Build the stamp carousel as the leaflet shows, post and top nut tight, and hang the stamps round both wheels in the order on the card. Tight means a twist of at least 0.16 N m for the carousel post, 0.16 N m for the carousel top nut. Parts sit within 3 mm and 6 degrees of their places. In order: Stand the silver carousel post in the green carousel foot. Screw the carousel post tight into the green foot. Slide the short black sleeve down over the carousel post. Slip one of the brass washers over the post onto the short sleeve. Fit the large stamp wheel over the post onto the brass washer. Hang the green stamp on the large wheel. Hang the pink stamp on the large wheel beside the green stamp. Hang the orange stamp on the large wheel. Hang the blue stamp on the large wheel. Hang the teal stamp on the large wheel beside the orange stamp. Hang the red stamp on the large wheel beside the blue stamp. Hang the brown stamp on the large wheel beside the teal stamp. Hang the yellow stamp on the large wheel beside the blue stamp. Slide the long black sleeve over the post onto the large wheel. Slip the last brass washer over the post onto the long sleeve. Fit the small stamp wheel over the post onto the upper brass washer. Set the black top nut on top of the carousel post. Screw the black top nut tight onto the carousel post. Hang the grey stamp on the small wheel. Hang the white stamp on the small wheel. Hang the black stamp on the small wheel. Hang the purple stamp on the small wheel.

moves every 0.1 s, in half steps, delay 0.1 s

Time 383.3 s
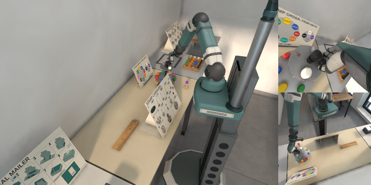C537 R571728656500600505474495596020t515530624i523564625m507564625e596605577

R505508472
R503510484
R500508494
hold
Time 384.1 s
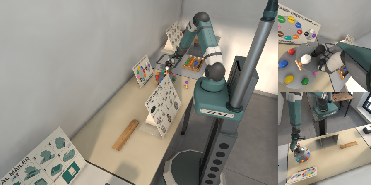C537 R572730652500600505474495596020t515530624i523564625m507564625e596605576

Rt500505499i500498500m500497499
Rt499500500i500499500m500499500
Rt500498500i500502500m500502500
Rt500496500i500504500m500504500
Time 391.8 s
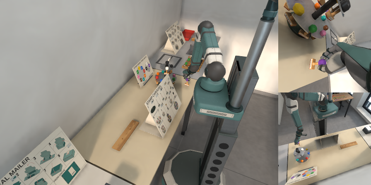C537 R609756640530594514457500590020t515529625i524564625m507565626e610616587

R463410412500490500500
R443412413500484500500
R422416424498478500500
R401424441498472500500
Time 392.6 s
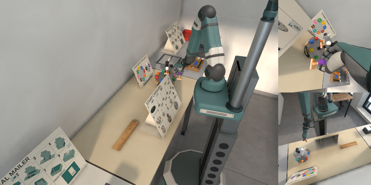C537 R577725616524594523432500573020t515529625i524564625m507565626e595590559

R356478534500472502500
R361488555500478502500
R370494571500484502500
R393504590
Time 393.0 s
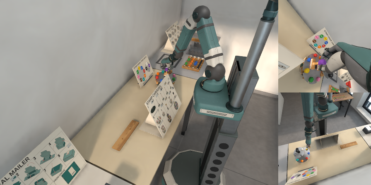C537 R550721625520594527420500560020t515529625i524564625m507565626e585594560

R420512604
R452518608500504500500
R481518599500506500500
R500514574502508502500
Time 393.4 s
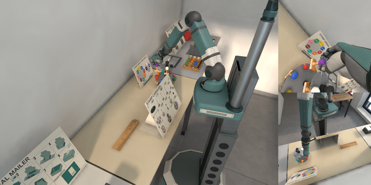C537 R537723646520595526419501559020t515529625i524564625m507565626e580605570

R510510547502506502500
R509504522
R505502510
hold
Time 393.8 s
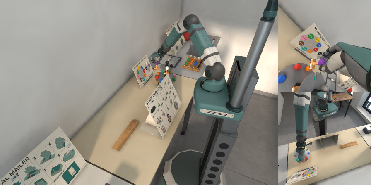C537 R538725654521595525421500562020t515529625i524564625m507565626e580608574

hold
hold
R506504498500502502500
R514510499500506502500
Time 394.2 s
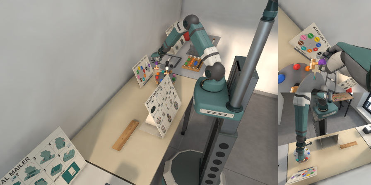C537 R539725654520595526422500563020t515529625i524564625m507565626e580608574

R524514499498508504500
R532514500498510504500
R536510498500510504500
R534504498500508502500
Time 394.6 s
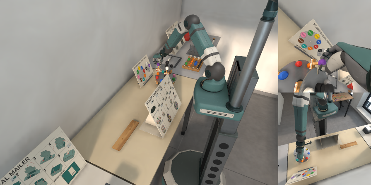C537 R544728654520595524426499567020t515529625i524564625m507565626e582608575

R532500498500506500500
R530500498
R522500491500502498500
R517500483
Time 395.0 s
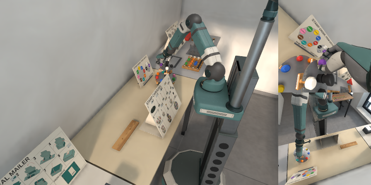C537 R550728653520595523428499569020t515529625i524564625m507565626e585607575

R515498473
R518500463
R524500463498502500500
R530500470498504500500
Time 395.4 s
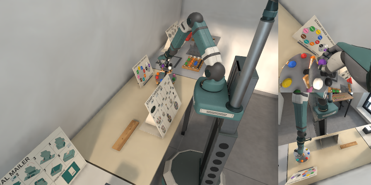C537 R554728646520595523428499570020t515529625i524564625m507565626e586604572

R529504478500504500500
R525508487500504500500
R514510495
R506508498
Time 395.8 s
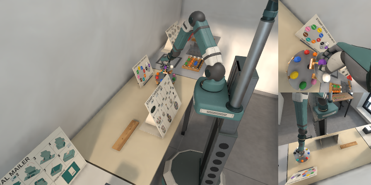C537 R558729643521595522430499571020t515529625i524564625m507565626e588602572

hold
hold
R500500500
hold
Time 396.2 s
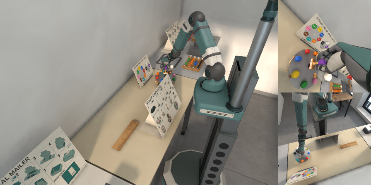C537 R558729643521595522430499571020t515529625i524564625m507565626e588603572

R498500500
hold
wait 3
Rt500506499i500497499m500496499
Rt500499500i500499500m500499500
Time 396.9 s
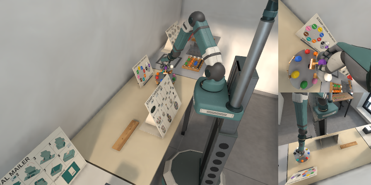C537 R558730643521595522430499571020t515529625i524564625m507565626e588603572

Rt500498500i500502500m500502500
Rt500497500i500505500m500504500
Rt500493500i500509500m500508500
Rt500494500i500507500m500506500
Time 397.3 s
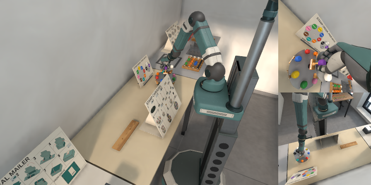C537 R558730643521595522430499571027t515526625i524567625m507568626e588603572

Rt500497499i500503500m500503499
hold
hold
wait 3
R498492498
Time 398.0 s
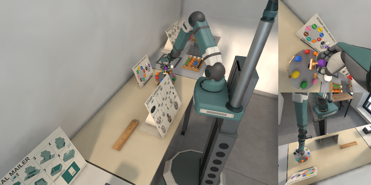C537 R558730643521595522430499571036t515521624i524572625m507572625e588603572

R498480496
R496462492500498500500
R501448486500500500500t500494500i500506500m499506500
R517436477498508504500t500488500i500512500m499512500
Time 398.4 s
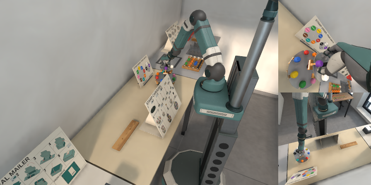C537 R558723641521595522430499571038t515520624i524573626m507574625e589598567

R543432474493520510500i500511500
R581430480489540517500m500506500
R611434492485556523500
R622446506483566527500
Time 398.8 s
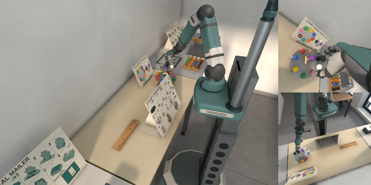C537 R571709637514598511450497586059t515510624i524584626m506584625e599588556

R617456518485564527500
R589470521489550519500
R559482515493532512500
R534492510496516506500
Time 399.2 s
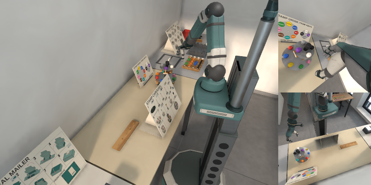C537 R588702639501600501483500599059t515510624i524584626m506584625e606585553

hold
hold
hold
hold
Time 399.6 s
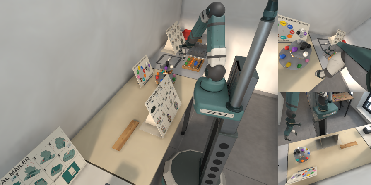C537 R590702640500600500486500599059t515509624i524584626m506584625e607585553

hold
hold
hold
hold
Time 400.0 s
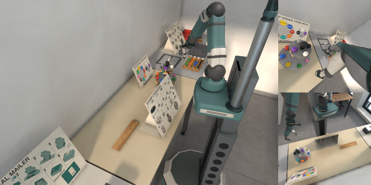C537 R590702640500600500486500599059t515509624i524584626m506584625e607585553

hold
hold
hold
hold
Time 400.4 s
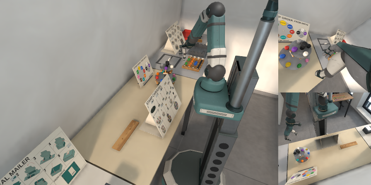C537 R590702640500600500486500599059t515509624i524584626m506584625e607585553

done
